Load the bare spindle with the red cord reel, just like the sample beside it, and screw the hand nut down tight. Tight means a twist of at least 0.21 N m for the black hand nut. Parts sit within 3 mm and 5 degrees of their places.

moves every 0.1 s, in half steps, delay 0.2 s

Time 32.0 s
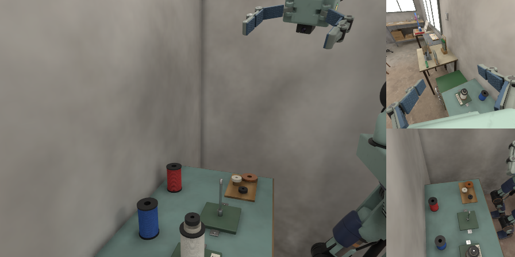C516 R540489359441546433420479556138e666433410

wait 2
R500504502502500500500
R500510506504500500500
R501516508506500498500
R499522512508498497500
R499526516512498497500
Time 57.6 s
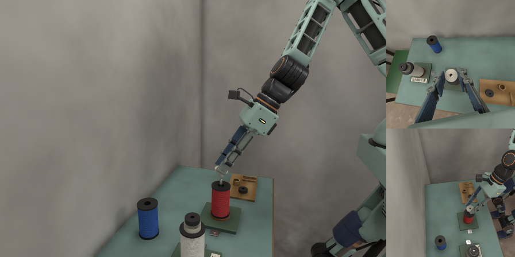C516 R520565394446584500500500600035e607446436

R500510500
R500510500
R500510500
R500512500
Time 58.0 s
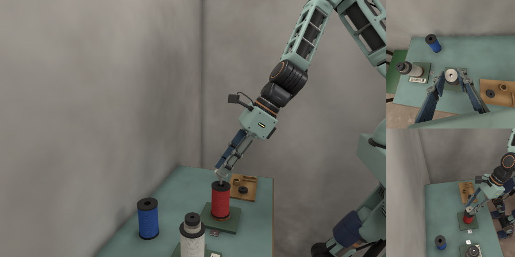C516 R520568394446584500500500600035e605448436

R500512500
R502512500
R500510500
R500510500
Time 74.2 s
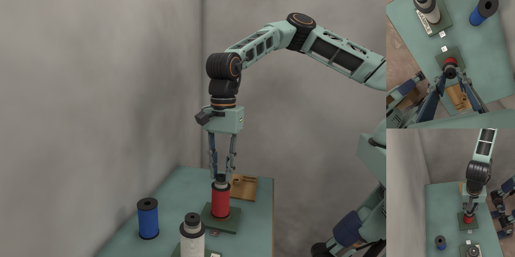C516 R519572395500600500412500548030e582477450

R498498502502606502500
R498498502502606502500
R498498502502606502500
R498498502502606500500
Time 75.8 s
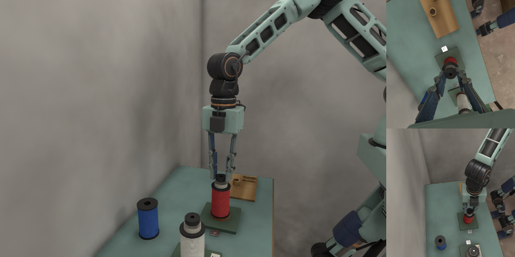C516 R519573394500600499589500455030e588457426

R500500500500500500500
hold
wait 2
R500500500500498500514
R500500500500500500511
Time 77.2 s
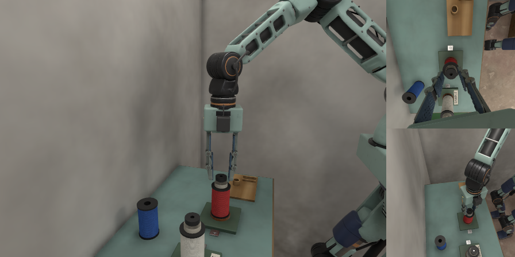C516 R519572395500600499600500492041e587458429

R500500500500396500500
R500502500500396500500
R500500500500396500500
R500500500500396500500
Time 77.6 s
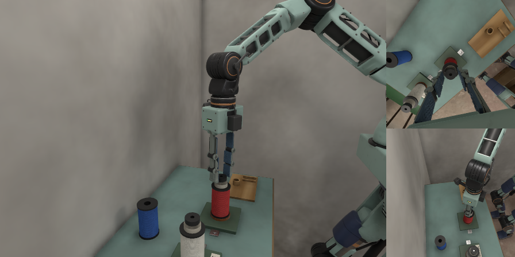C516 R519572395500600500569500573041e586462436

R500500500500396498500
R500502498500396498500
R500502500498398500500
R502500500498398500500e494532531
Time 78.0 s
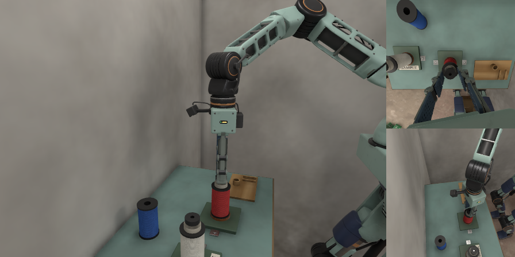C516 R519572395500600500496500600041e584468442

R502500500500396500500
R500500498500398500500
R500500498500396500500
R500500500500396498500
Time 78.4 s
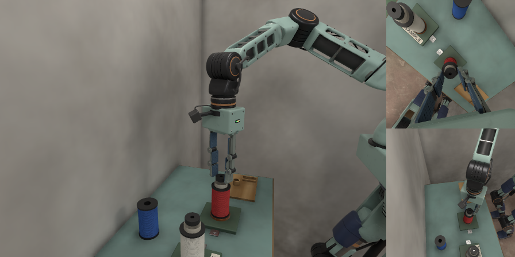C516 R519572395500600500426500568041e583474448

R500500500500396498500
R498500500498396500500
R500502500498396500500e494534521
R500502500500398500500
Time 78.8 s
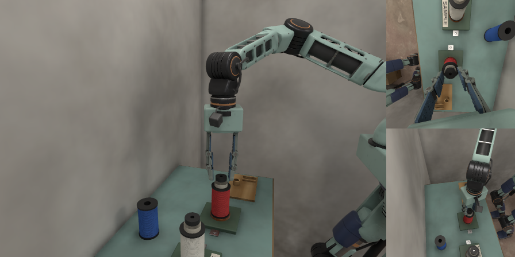C516 R519572395500600500400500494041e582480452

R500500500500396500500
R500500500500396500500
R502500500500396498500
R500500498500396498500e493530509
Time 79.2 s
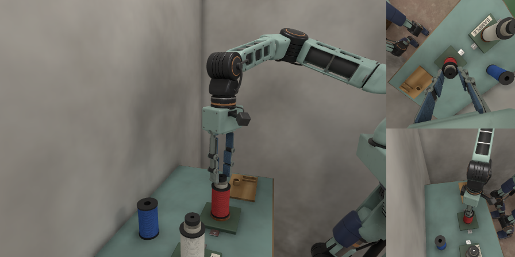C516 R519572395500600500434500425041e581487456

R500500498500396500500
R500500500500396500500
R500500500500412500500
R500502500500454500500
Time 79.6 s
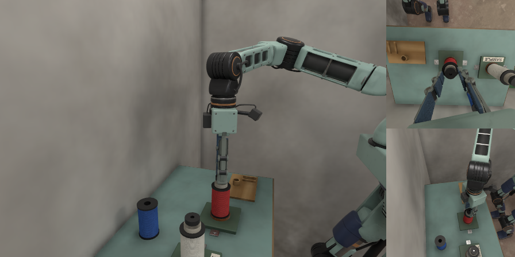C516 R519572395500600500507500400041e580492458

R500500500
hold
R500500500500500500478
hold
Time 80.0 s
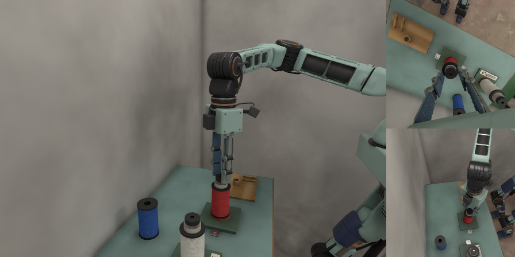C516 R519572395500600500537500407041e579494459

hold
hold
hold
hold
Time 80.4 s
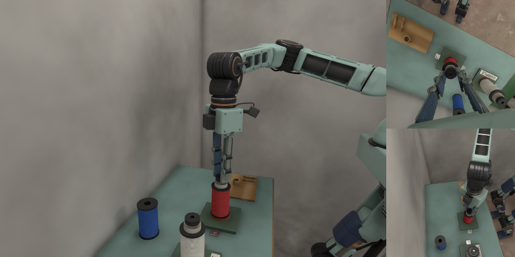C516 R519572395500600500537500407031e579494459

R500500500500518500500
R500500500500558500500e500492496
R500500500500592500500
R500500500500604500500
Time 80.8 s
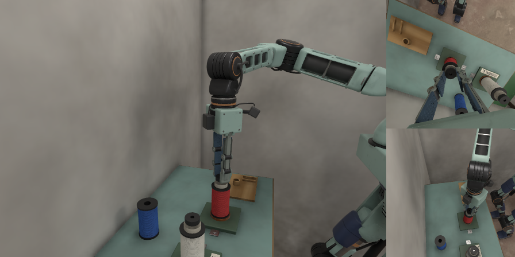C516 R519572395500600500532500405031e579494459

R500500500502606500500e503478492
R500500500502608500500
R500500500500606500500
R500500500502606500500
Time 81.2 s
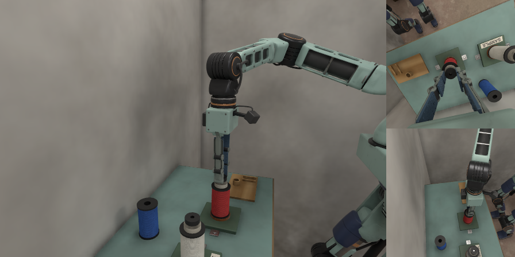C516 R519572395500600500450500413031e580490457

R500500500502606500500
R500500500502606500500e505476488
R500500500502608500500
R500500500502608500500
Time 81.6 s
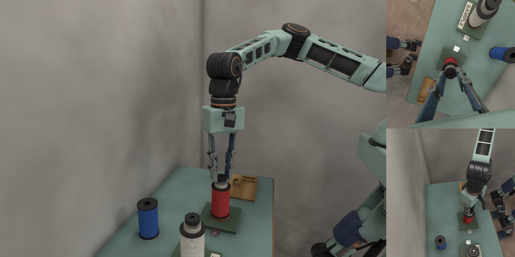C516 R519572395500600500403500476031e581483454

R500500502500604500500
R500500502500604502500
R500500502502608500500
R498500502502606500500e504474478
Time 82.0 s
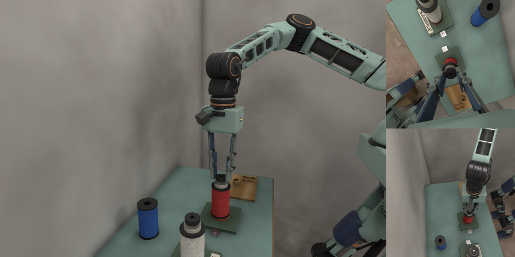C516 R519572395500600500411500545031e582477451

R498500502502606500500
R498498502502608500500
R498498502502606500500
R498498502502606502500
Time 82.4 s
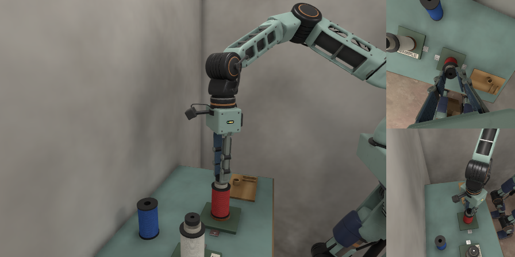C516 R519572395501600499482501598031e584471446

R498498502504606502500
R498498502504606500500
R498498502502606500500
R498498502502606500500
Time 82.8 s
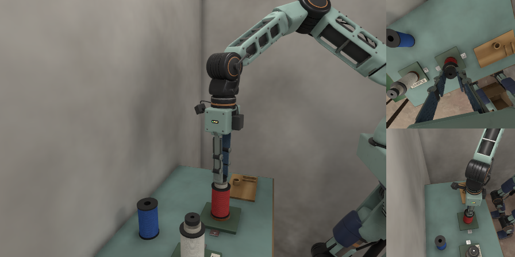C516 R519572395500600499558501581031e585465439

R498498502502608500500e506482469
R498498502502606500500
R498498502502606500500
R498498502502606500500
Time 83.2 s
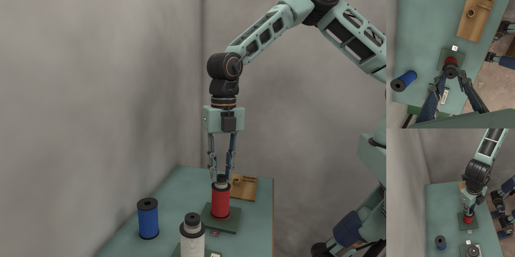C516 R519572394500600499599500513031e587460432

R498498504502590500500
R498498504502548500500
hold
hold
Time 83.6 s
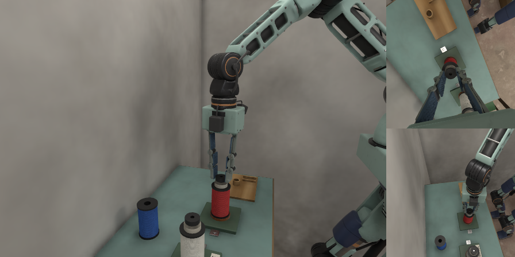C516 R519573394500600499584500446031e588456425

R500500500500500500500
hold
hold
hold
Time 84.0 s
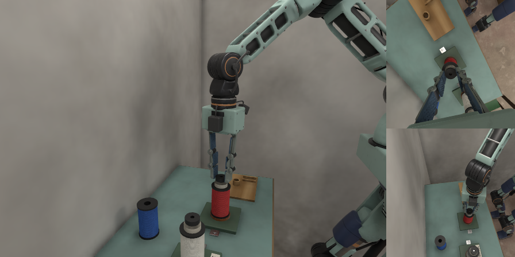C516 R519573394500600499583500444031e588456425

R500500502500498500514
R500500500500500500511
R500500500500500500500
hold
R500500500
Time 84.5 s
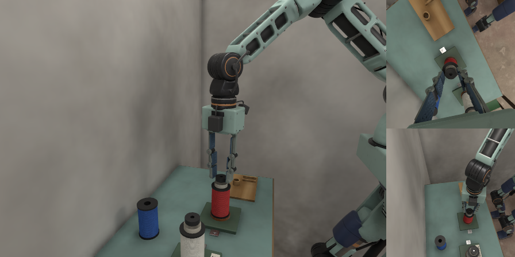C516 R519573395500600500583500444041e588456425

R500500502500470500500
R498498502500426500500
R498498502500402500500
R500500500500394500500
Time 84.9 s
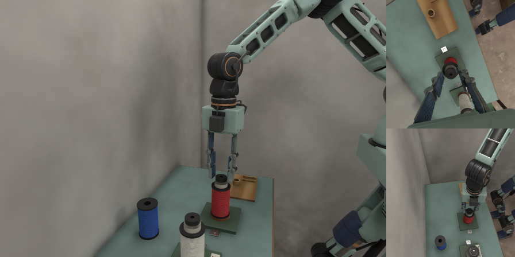C516 R519573395500600500588500452042e588456425

R500500500500394500500
R500502500500394498500
R500502500500394500500
R500502500500394500500
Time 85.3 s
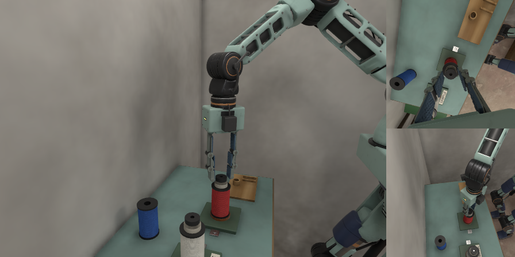C516 R519572395500600500593500537042e587460432

R502500500500394500500
R500500498500394500500
R500500500500394498500
R500500500498396498500
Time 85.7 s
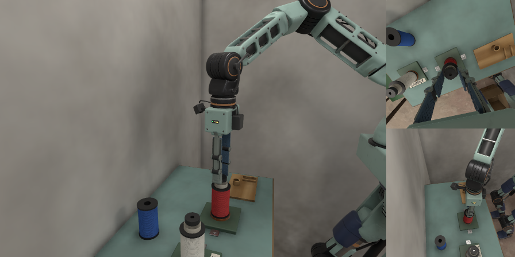C516 R519572395500600500537500593042e585465439

R500502500498394500500e492532533
R502502500500394500500
R500500498500394500500
R500500498500394500500
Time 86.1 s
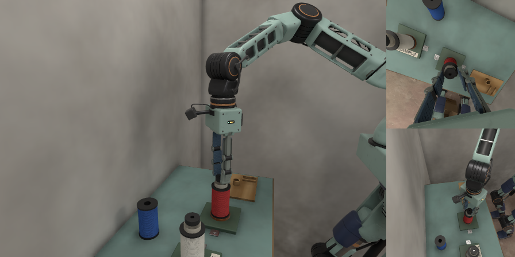C516 R519572395500600500458500591042e584471446

R500500500500394500500
R500500500500392498500
R500502500498394498500e492536521
R500502500498394500500
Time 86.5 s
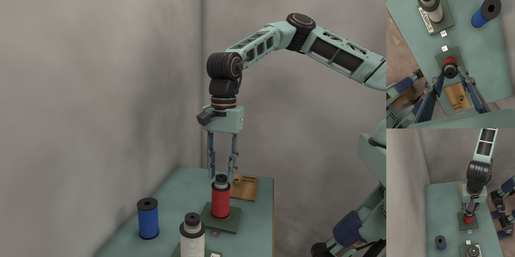C516 R519572395500600501405500532042e582477450

R500500500500394500500
R500500498500396500500
R500502498500394498500e493532515
R500500502500394500500
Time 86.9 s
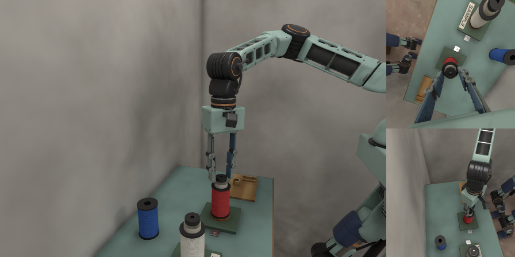C516 R519572395500600500411500454042e581484454

R500500500500396500500
R502500498500394500500
R500500498500394500500e495530508
R500500500500394498500
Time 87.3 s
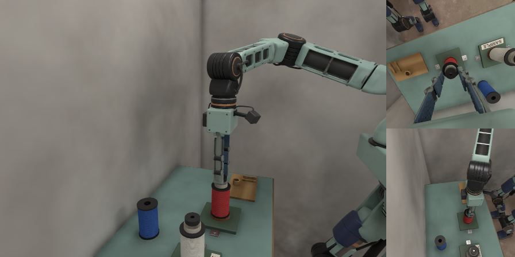C516 R519572395500600500463500407042e580490457

R500500500500422498500
R500500500500466500500
hold
R500502500500500500477
